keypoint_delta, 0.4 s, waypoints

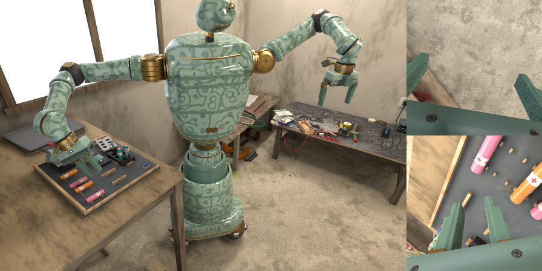R -388 540 683, 45 89 0, -89 45 -8, 27. L 522 377 912, 0 100 0, 98 0 20, 110. Base. Camera 629, 0 50 86, 100 0 0

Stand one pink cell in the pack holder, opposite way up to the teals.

R513511406455524535458492591 L500500500 B500500500
